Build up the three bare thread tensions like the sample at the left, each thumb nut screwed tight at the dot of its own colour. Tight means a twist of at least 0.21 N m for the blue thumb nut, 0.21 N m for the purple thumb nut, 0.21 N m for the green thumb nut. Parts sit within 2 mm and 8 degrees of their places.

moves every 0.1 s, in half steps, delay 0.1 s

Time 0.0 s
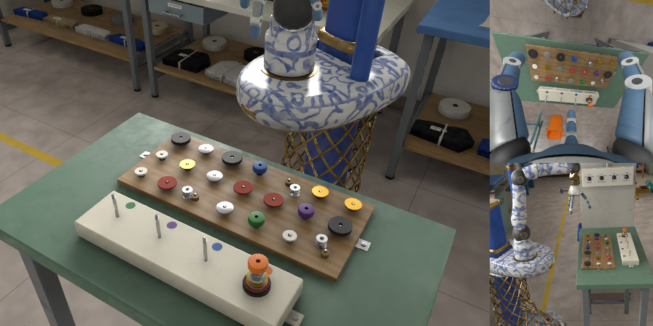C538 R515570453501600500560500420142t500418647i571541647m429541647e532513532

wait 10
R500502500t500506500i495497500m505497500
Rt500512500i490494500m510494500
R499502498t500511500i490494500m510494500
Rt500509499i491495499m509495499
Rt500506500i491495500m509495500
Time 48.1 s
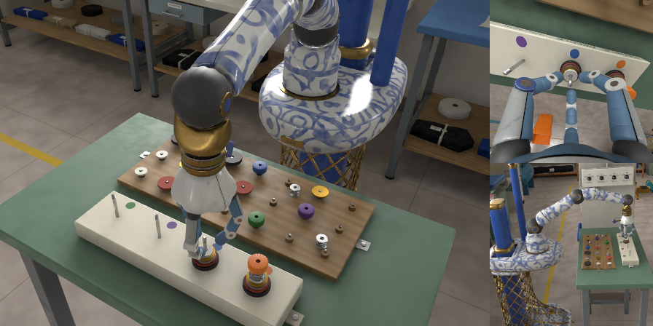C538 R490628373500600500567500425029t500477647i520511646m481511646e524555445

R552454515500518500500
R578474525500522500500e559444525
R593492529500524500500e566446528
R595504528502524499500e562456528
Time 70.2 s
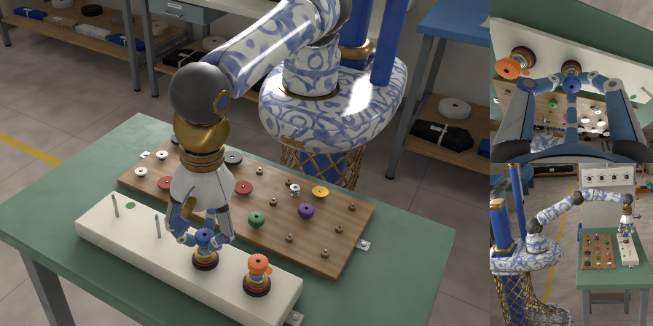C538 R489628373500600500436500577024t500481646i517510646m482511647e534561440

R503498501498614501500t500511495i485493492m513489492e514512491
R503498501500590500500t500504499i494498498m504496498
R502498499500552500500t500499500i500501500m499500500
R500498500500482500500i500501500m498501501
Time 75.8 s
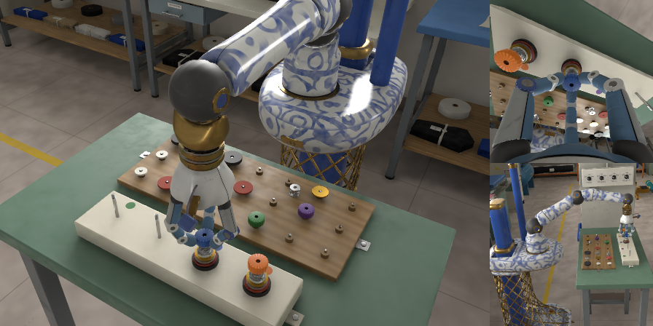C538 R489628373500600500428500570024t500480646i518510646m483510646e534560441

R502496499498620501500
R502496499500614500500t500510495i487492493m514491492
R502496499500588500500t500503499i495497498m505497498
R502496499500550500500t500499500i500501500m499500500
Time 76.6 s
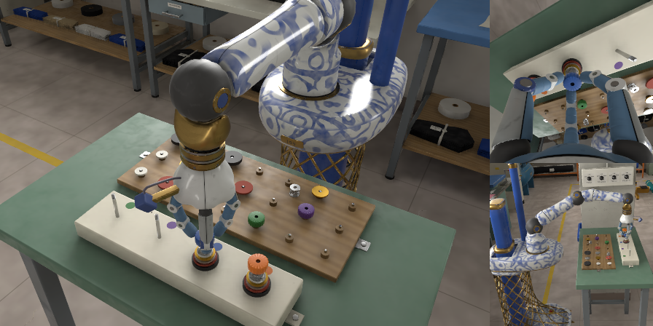C538 R490627373500600500478500597030t500477646i520513647m481510647e535562440

R500500500502382499500t500499500i502500499
R498498501502382499500
R498500501500380500500t500499500i501501500m498501500
R500500500500380500500t500498500
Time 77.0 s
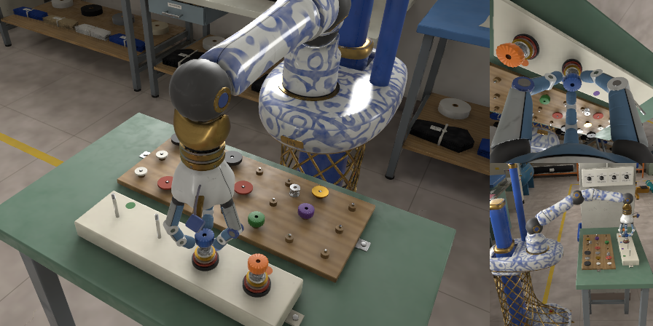C538 R490627373500600500410500543034t500476646i522513646m478512647e533560441

R500498500502382499500m499501500e493496503
R500500500502382499500
R498502501502382499500
R498498501502382499500
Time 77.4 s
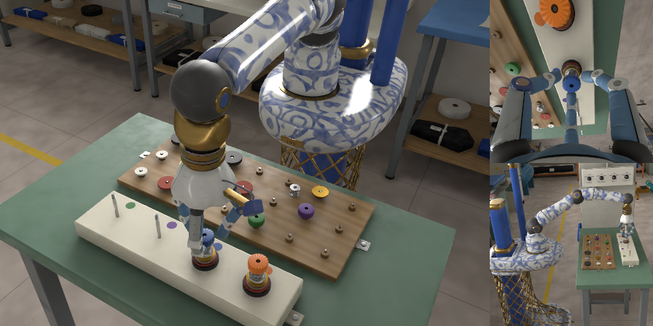C538 R490627373500600500410500456036t500474646i522513646m477513647e532558442

R500498500500382500500
R500498500500382500500
R501500502502382499500
R500500500502382499500
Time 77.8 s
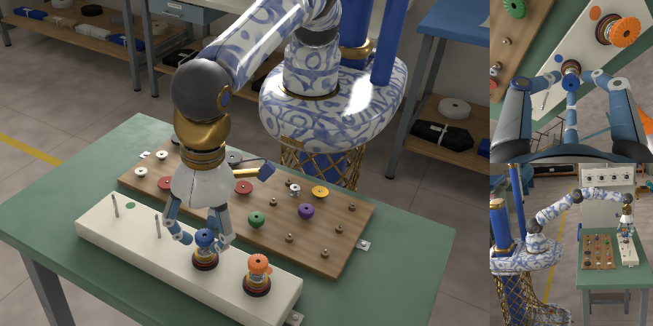C538 R489627373500600500478500402036t500474646i522513646m477513647e529556444

R500500500502382499500e491498504
R500498500502382499500
R500500500502382499500
R498500501500382500500
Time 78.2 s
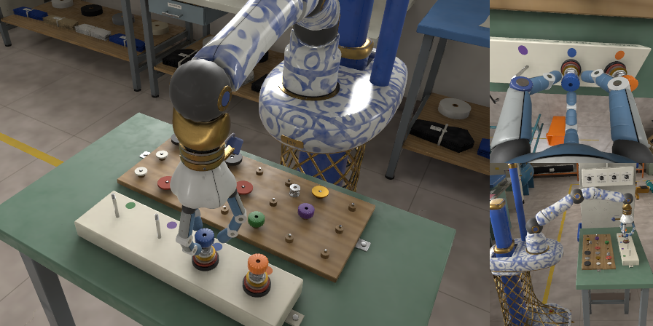C538 R490627373500600500563500422036t500474646i522513646m477513647e526555445

R499500503500382500500
R501498502502382499500
R502498499502382499500
R499500498500386500500t500502501i498499501m503498500
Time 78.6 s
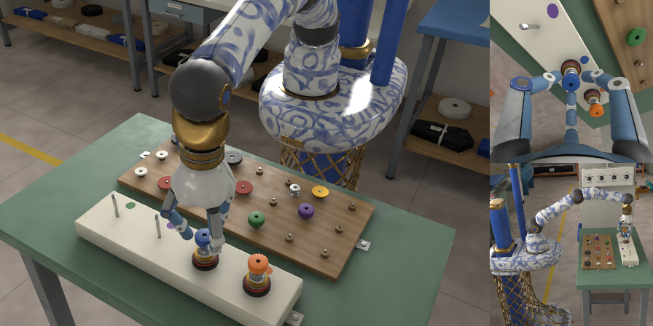C538 R489627373500600500600500501036t500474646i522513646m477513647e522554447

R500500500500412500500t500504501i496497501m505497500
R498500501500442500500t500504500i496497500e498500501
R500500500500470500500t500506500i494496500m505497500
Rt500506500i494497500m501499500
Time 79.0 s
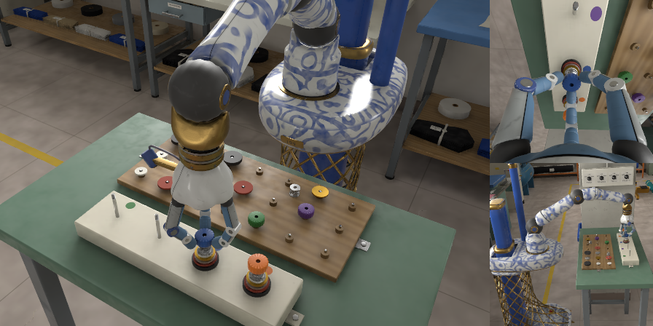C538 R489627373500600500583500556029t500478647i519511647m481511647e520554448

Rt500501500i498498499m502499499
R500500500t500506497i491494495m510495496
R500500500500508500500t500512494i484490490m517491491
R500500500500550500500t500516492i479488488m521489488
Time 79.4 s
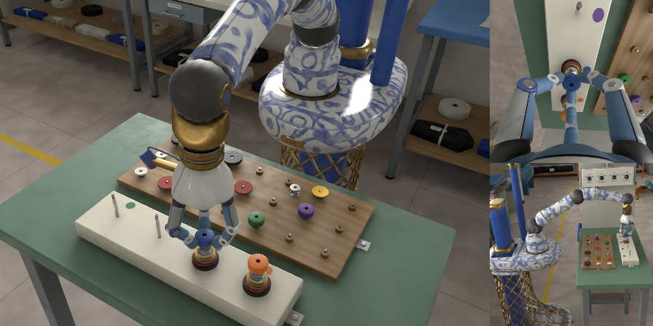C538 R489627373500600500583500556025t500480647i518510647m482510647e520554447

R500498500500594500500
R500498500498614501500m519489490
R501498502498618501500t500514493i479490488
R501498502498618501500
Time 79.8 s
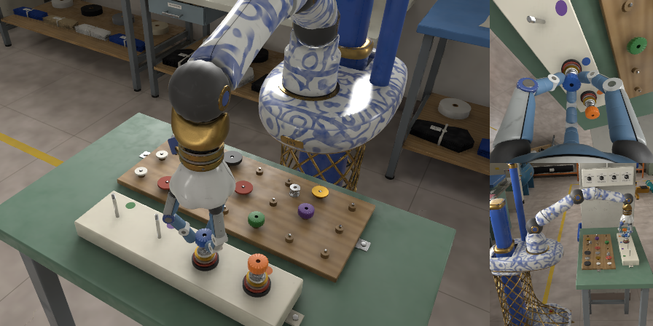C538 R489627373500600500600500491024t500480646i518509647m483510646e522554447

R500498500500620500500
R502498499500620500500
R502498499498618501500e520506491
R503498501498618501500
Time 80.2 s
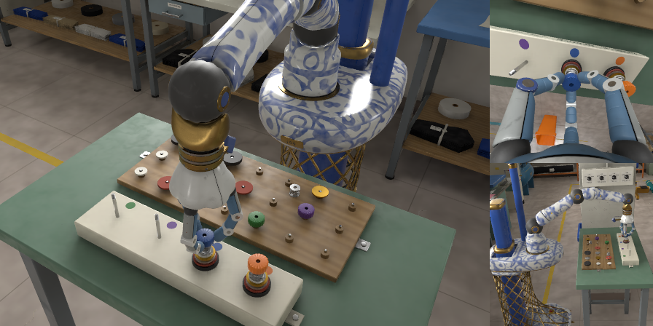C538 R489628373500600500554500416024t500480646i518509647m483509647e524555445

R501496502500618500500
R500496500500618500500
R502496499498618501500
R503496501498618501500
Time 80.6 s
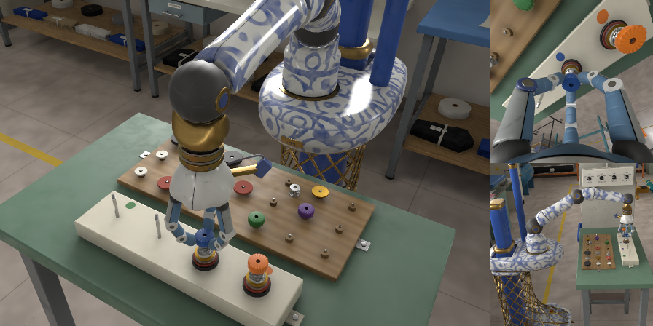C538 R489628373500600500468500405024t500480646i517509647m482509647e528557444

R503496501498618501500
R502496499498618501500e518508491
R502496499498618501500
R502496499498618501500
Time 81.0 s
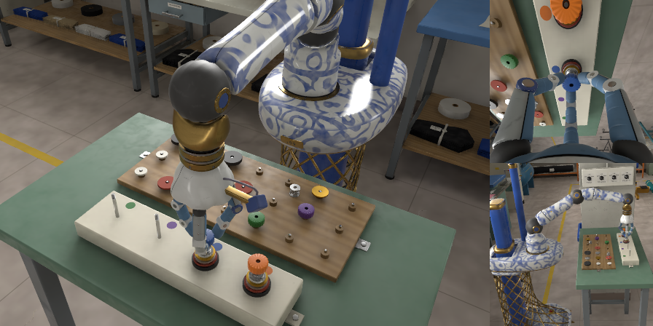C538 R489628373500600500406500465024t500480646i517510647m482509647e531558442

R502496499498620501500
R502496499498620501500i480490489m520490488
R502496499498618501500
R502496499498618501500
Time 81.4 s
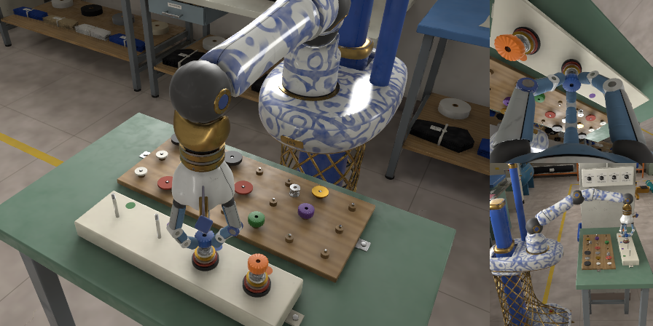C538 R489628373500600500415500552024t500481646i517510647m483510647e533560441

R502496499498618501500e514512491
R503496501498618501500
R501496502498614501500t500510495i484492492m515491492
R501496502498590501500t500504499i494497498m505497498
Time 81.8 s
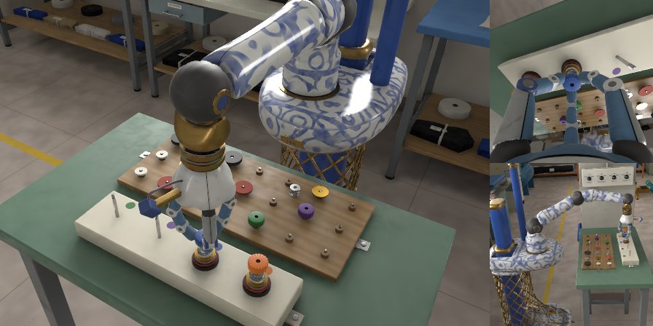C538 R489628373500600500487500599024t500481646i518510647m483510646e536562439

R501496502500550500500t500499500i500501500m499500500
R500496500500480500500i500501500m498501500
R500498500502416499500t500499499i500502499m497501500
R501498502502386499500t500498500i501501499m498501500
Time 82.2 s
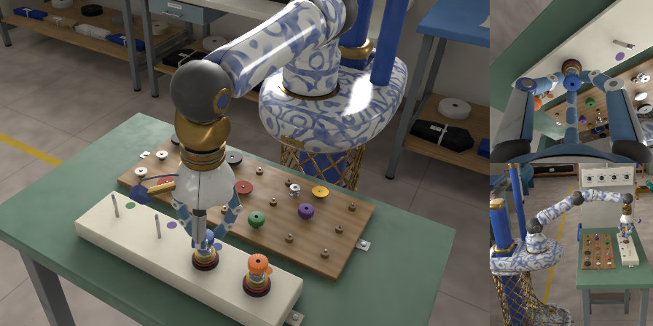C538 R490627373500600500499500600028t500479646i520512648m481511647e536562439

R500500500500382500500t500495500i504502499m496502500e496494502
R500500500500382500500
R498500501502382499500i502501500
R498498501502382499500
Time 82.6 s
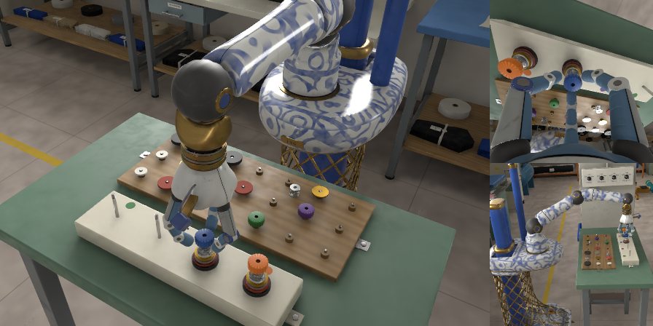C538 R490627373500600500422500562037t500474646i523514647m478513647e535561440

R500500500502382499500
R500500500502382499500
R498500501502380499500i499499500
R500500500501380497500
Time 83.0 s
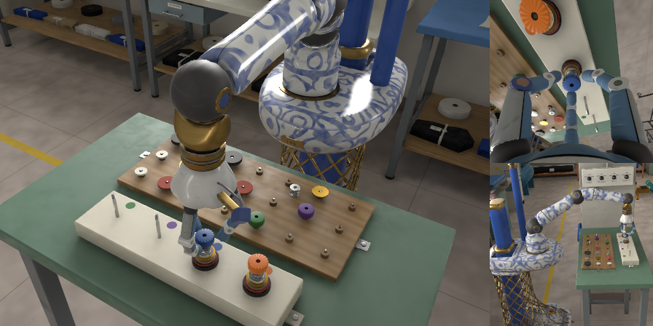C538 R489627373500600500403500478037t500474646i524514647m477513647e532559442

R500500500501382497500e492496506
R500500500500382500500
R501500502500382500500
R499500503502382499500
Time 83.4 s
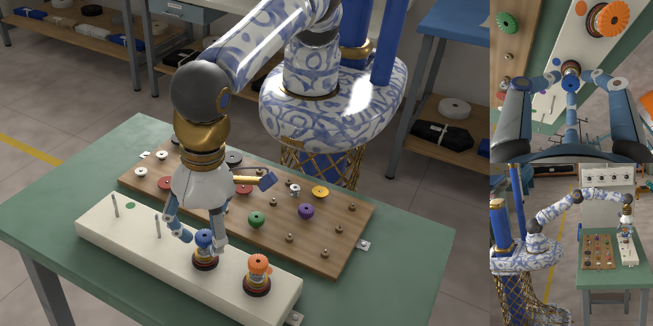C538 R490628373500600500457500410037t500474646i523513647m477513647e530557443

R498500501502382499500
R500500500500382500500
R500500500500382500500
R500500500502382499500
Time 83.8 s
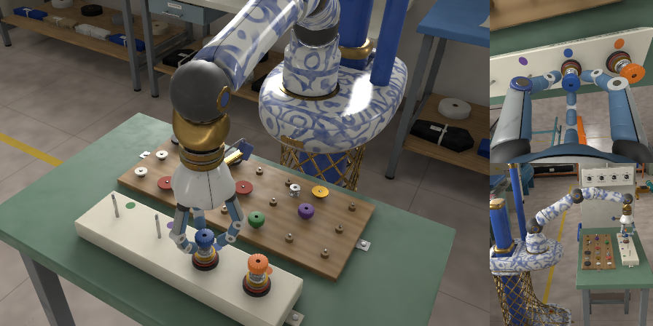C538 R489628373500600500544500410037t500474646i523513647m477513647e526555445

R500500500502382499500
R500500500500382500500e493498503
R500498500500382500500
R502498499502382499500
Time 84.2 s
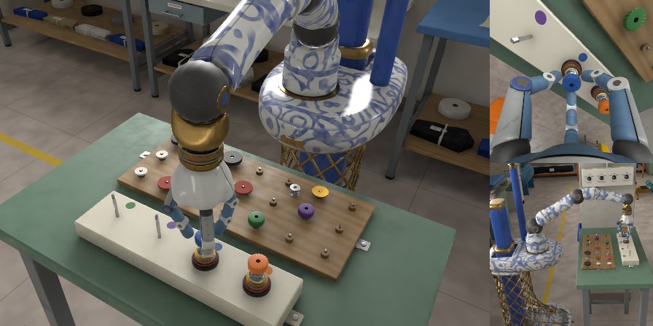C538 R489628373500600500598500478037t500474646i523513647m477513647e523555446

R498500501500388500500t500502501i497499500m503498500
R498500501500412500500t500504501i495497500m505497500
R500498500500440500500t500505500
R500500500500470500500t500506500i495497500m505497500
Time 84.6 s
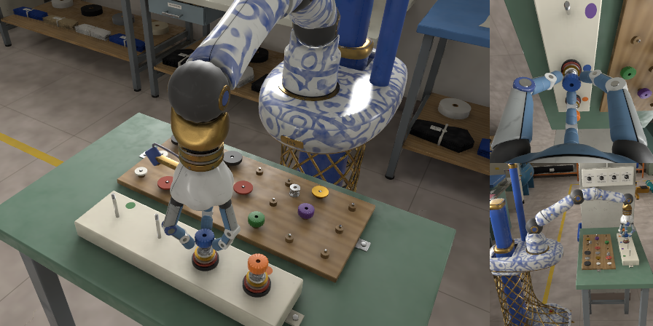C538 R489628373500600500587500550030t500476647i520511647m481511647e520554447

Rt500506500i499499500m505497500
Rt500503499i495497498m504498498
Rt500508496i488493494m511494494
R500500500500508500500t500511494i485490492m515492492
R500500500500550500500
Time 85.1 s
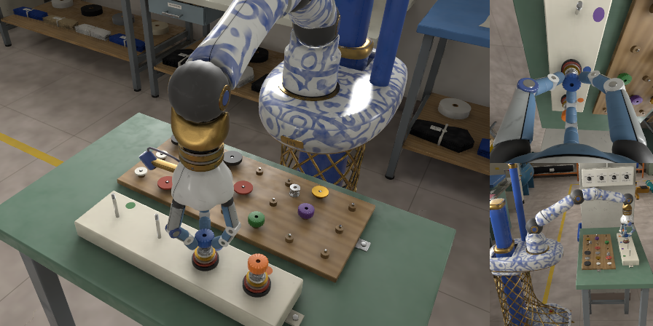C538 R489628373500600500582500557026t500480647i518511647m482510647e520554448

R500498500500594500500m513492493
R501498502498614501500i484491492m514491492
R501498502498618501500t500513494i482491491m515491491
R501498502500618500500t500514493i481490489m517490490
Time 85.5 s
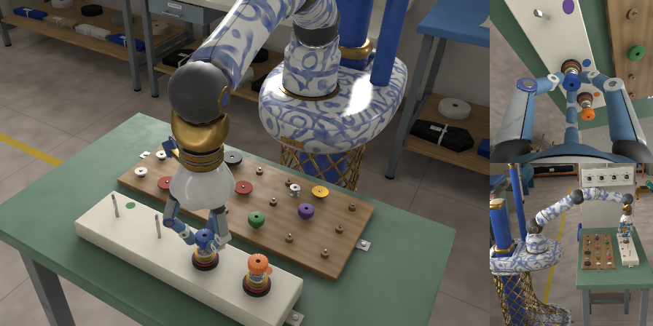C538 R489628373500600500600500502025t500480646i518510647m484510646e522554447

R500498500500618500500t500515493i480489489m518490490e519506489
R501498502500618500500i481489489
R501498502498618501500
R503498501498620501500
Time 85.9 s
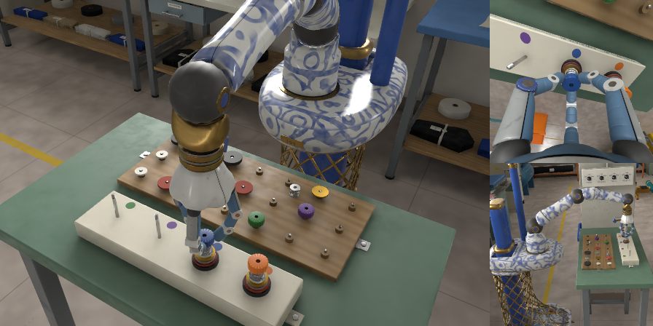C538 R489628373500600500564500423024t500480646i518510646m483510646e525555445

R503496501500620500500
R502496499500618500500
R503496501498618501500
R503496501498618501500e518508491
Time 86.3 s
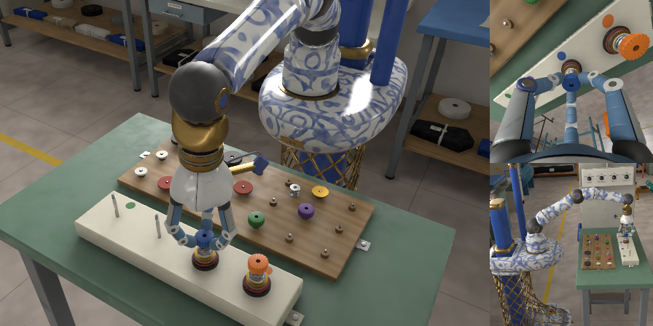C538 R489628373500600500479500402024t500480646i517510646m483510646e528556444

R502496499500618500500
R502496499498618501500
R502496499498618501500
R502496499498618501500
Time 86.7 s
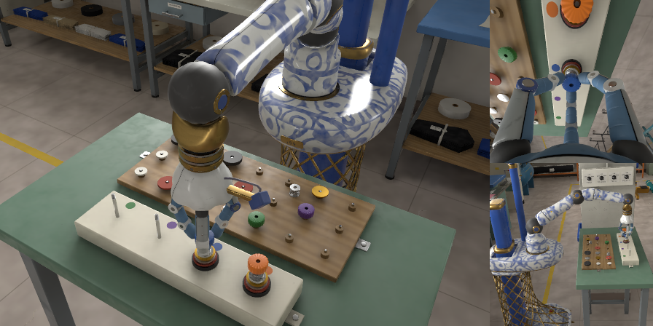C538 R489628373500600500410500455024t500480646i517510646m483510647e531558442

R502496499498618501500
R502496499498618501500
R502496499498618501500e515512490
R502496499498618501500m519489489
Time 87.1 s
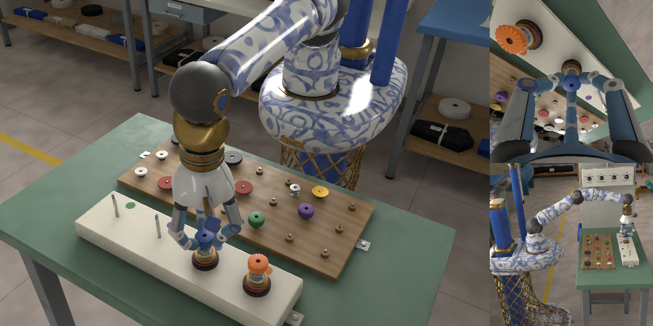C538 R489628373500600500409500542024t500480646i517511646m483510647e533560441

R502496499498618501500
R502496499498620501500
R502496499500614500500t500510495i485491492m514491492
R500496500500588500500t500504499i495497498m505497498
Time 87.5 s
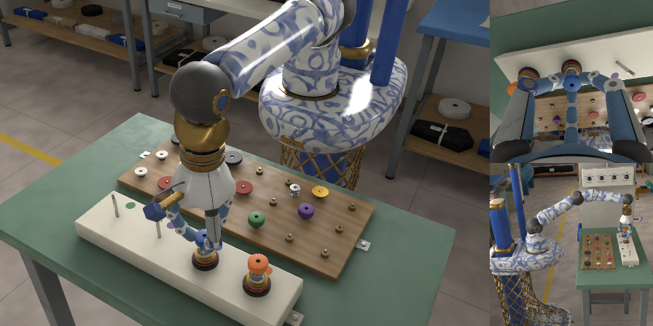C538 R489628373500600500477500597024t500481646i518511647m484511646e536562440

R500496500500550500500t500499500i500501500m499500500
R501496502500480500500t500499500i500501500m499500500
R501498502500416500500t500498500i500501500m498500500
R500498500500388500500i501501500m498501500e497494504
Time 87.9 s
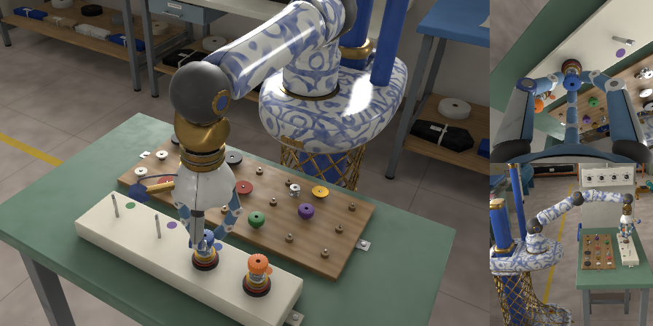C538 R490628373500600500508500600028t500479647i520512647m482511647e536563439

R500500500502382499500t500496499i503501499m495503499
R500502500502382499500t500496500i504501499m496502500
R498500501500382500500i502500499
R498498501500382500500
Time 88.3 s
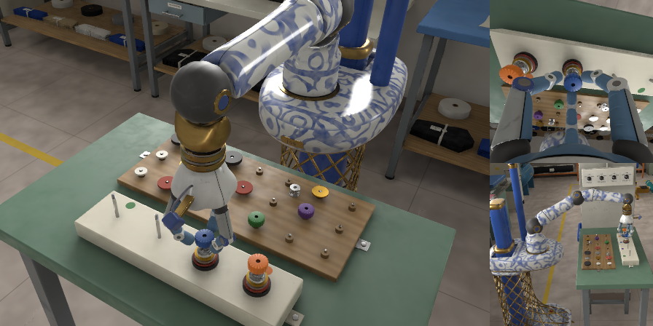C538 R490628373500600500429500571035t500475646i522513647m479513646e534561440

R500498500502380499500m499500500
R498500501502380499500
R498500501500382500500e493492503
R500500500500382500500
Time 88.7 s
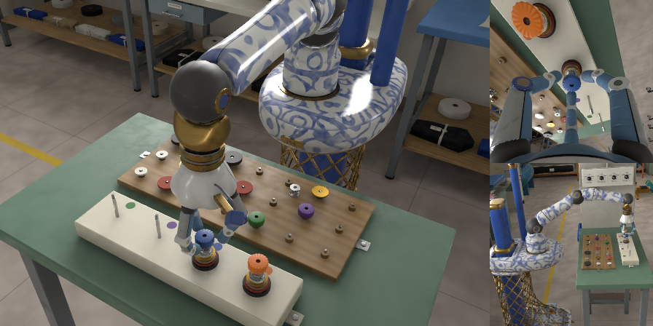C538 R489628373500600500401500488037t500474647i523513646m477513647e532559442

R500500500502382499500
R500500500502382499500
R500500500502382499500
R501500502502382499500
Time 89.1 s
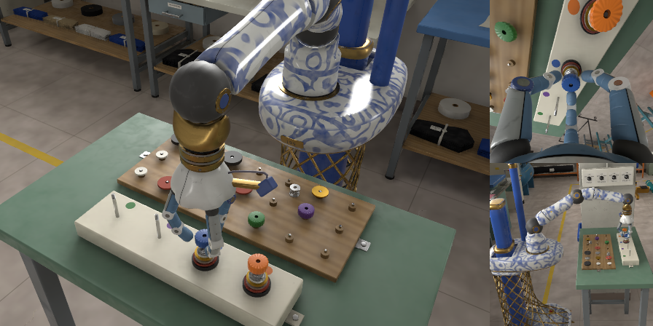C538 R489628373500600500447500415037t500474647i523513646m477513647e529557443

R498500501502382499500
R500498500500382500500e491494504
R500498500500382500500
R501500502502382499500
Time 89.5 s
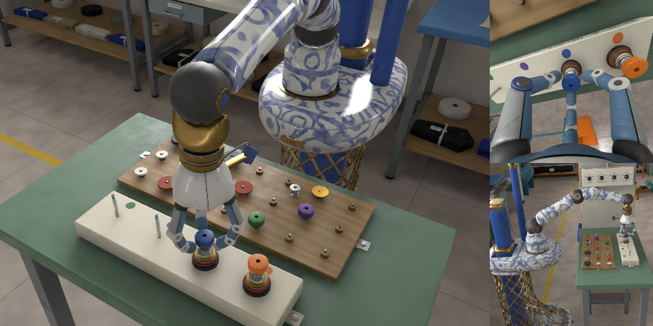C538 R489628373500600500534500406037t500474647i523513646m477513647e526556445

R498500501502382499500
R500500500500382500500
R500500500500382500500
R500500500502382499500
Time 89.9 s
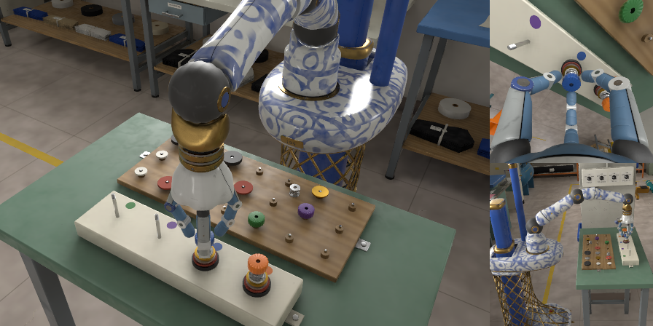C538 R489628373500600500595500468037t500474647i523513646m477513647e523554446

R498500501502388499500t500503500i499499501m503498500e491500504
R500498500500412500500t500505500i497498501m504497500
R502498499500440500500t500505500i496498500m504497500
R500500500500470500500t500505500i495497500m505497500
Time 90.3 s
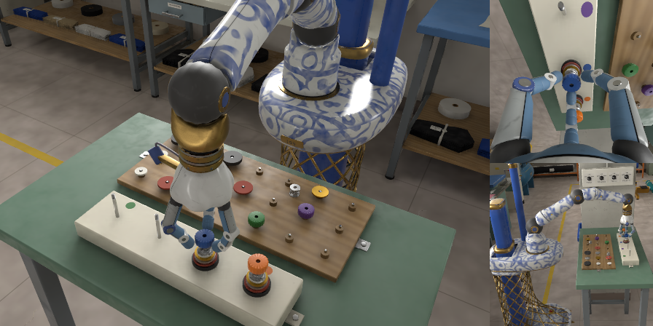C538 R489628373500600500589500545033t500477647i522513647m479512647e520554447

Rt500501500i495497500m505498500
Rt500501500i499499500m501500500
R500500500500500500500t500507497i492496496m508496496
R500500500t500513494i485492492m515492492
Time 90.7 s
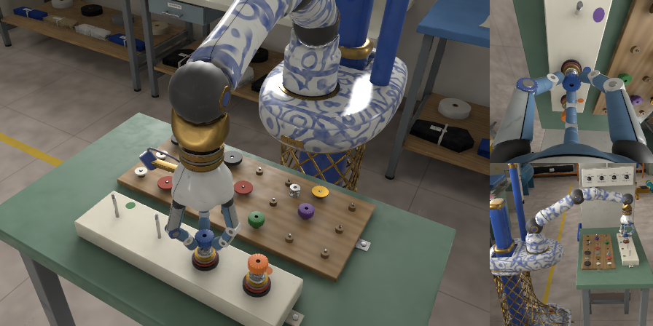C538 R489628373500600500582500557027t500479647i519511647m481510647e520554447

R500500500500508500500t500516492i481489489m519489489
R501498502500546500500t500517491i479488487m521488487
R501498502498588501500t500517492i478487487m522487487
R501498502498606501500t500519491i477487486m523486486
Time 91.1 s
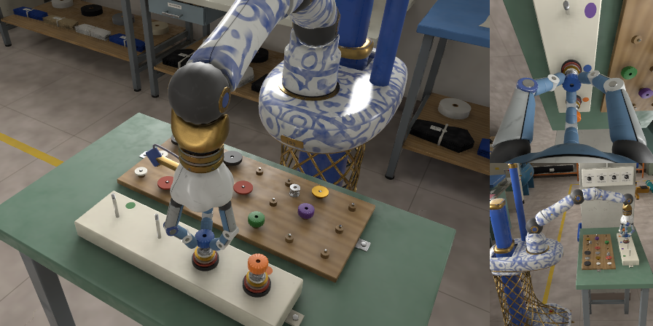C538 R489628373500600500593500536024t500481646i518510646m483510646e520554447

R501498502500610500500t500521489i474485483m525485483
R500498500500610500500t500524487i472484480m528484480
R503498501498610501500t500525486i471483479m529483479
R503496501498610501500
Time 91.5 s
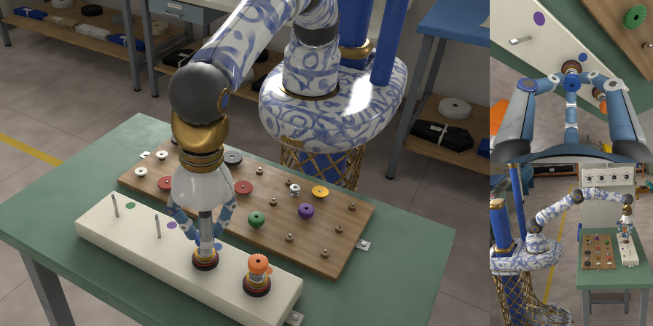C538 R489628373500600500589500455023t500481646i518510646m483509646e523555446

R502496499500610500500e518510491
R502496499500610500500
R503496501498610501500
R502496499498610501500
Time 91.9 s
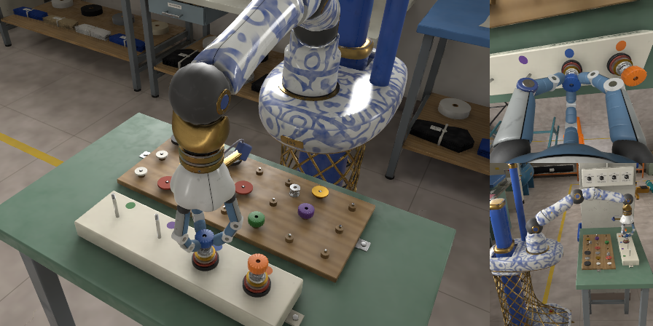C538 R489628373500600501527501404023t500481646i517510646m483509646e526556444

R502496499498610501500
R502496499498610501500
R502496499498610501500
R502496499498610501500e516508492
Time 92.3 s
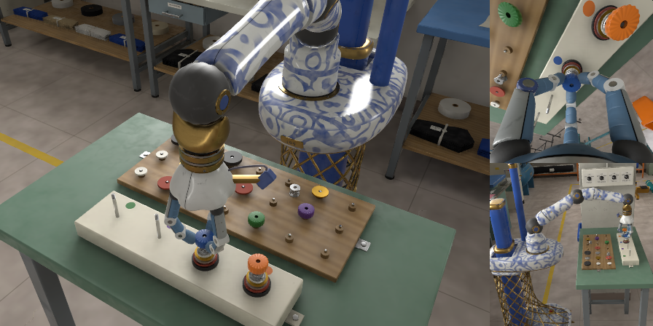C538 R489628373500600501447500416023t500481646i517510646m483509646e529557443

R502496499498610501500
R502496499498610501500
R502496499498610501500
R502496499498612501500
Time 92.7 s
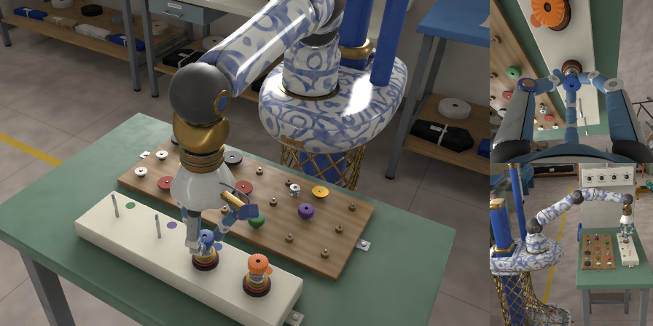C538 R489628373500600500401500483023t500481646i518510646m483510646e532559442

R502496499498612501500
R502496499498610501500i469486480m526478479
R499496498499610503500t500523487i467488479m525475479e514512491
R499496498499612503500i466490479m523473479
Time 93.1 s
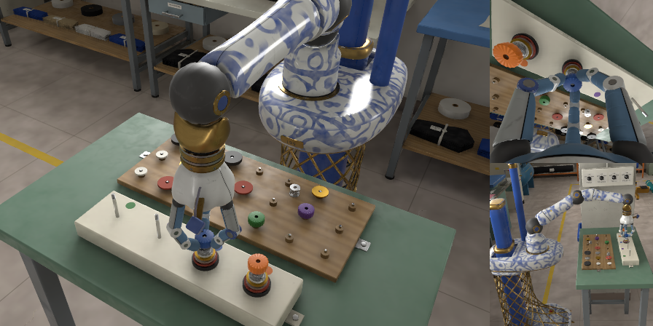C538 R490628373501600500421501562023t500482646i521505646m487515646e534560441

R499496498498606501500
R498496501498580501500i465493479m521471479
R500500500500462500500i463495479
Ri464498480m519468479
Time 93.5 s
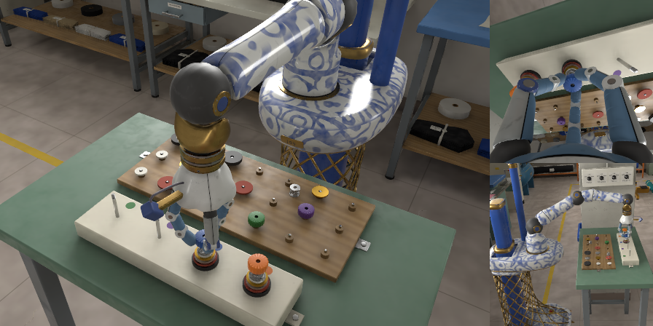C538 R490629373500600500468500595023t500482646i521503645m488516645e536562440

hold
hold
hold
R501498502
Rt501523487i466495480m524471478
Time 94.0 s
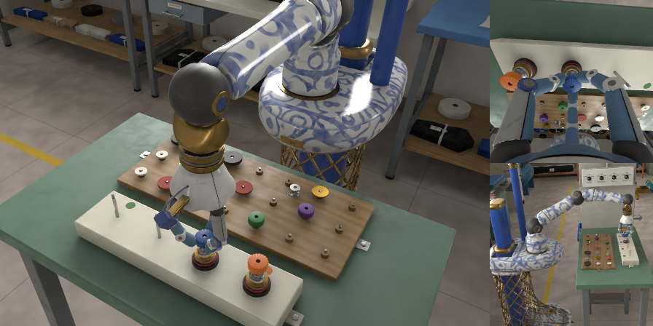C538 R489628373500600500446500584023t500482646i518507646m483512646e535561440

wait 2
Rt500514493i479494489m519483487
Rt500502499i496499499m503497499
Rt500499500i500501500m500501500
R503500501t500499500i501501500m499500500
Rt500499500i500502500m498500500
Rt500498500i500502500m498500500
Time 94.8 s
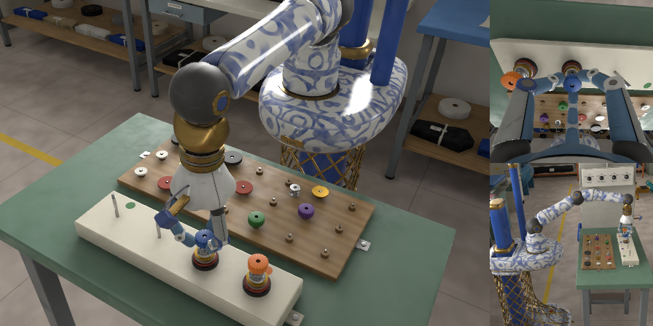C538 R489628373500600500446500584028t500480646i521507647m482514647e535561440

Rt500496500i501502499m497501500
Ri501502499
Ri501502499
Ri501501500
Ri500501500
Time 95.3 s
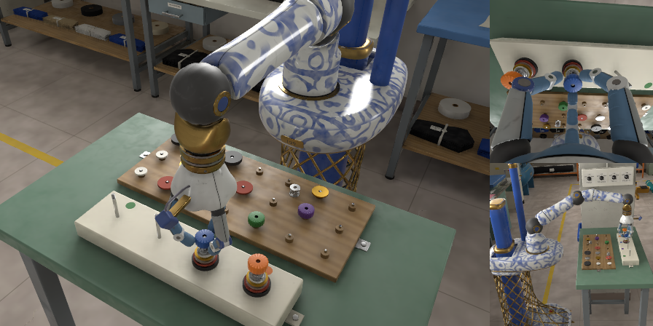C538 R490628373500600500446500584034t500476646i523510646m479515647e535561440

Rt500499501i500502501m499499500
Rt500498501
Ri500502501m499499500
Rt500499500i500501500m499499500
R501494502500490500500t500496500i503502500m496501500
R502482504500470500500t500492500i507504500m492504500
R503468516500448500500
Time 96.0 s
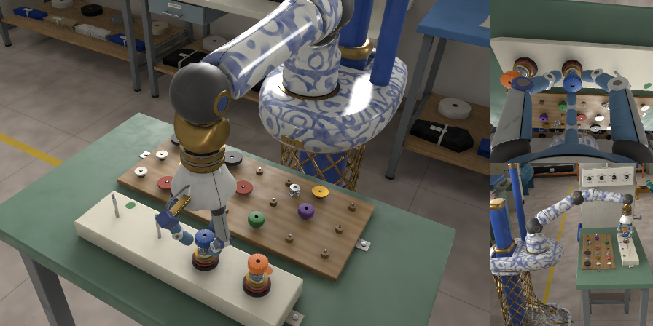C538 R490628373500600500444500583038t500473647i523513647m477514647e535561440

R504460542503428501500i504503500
R510464568503416501500
R512480590502412499500t500499500
R512498600502410499500
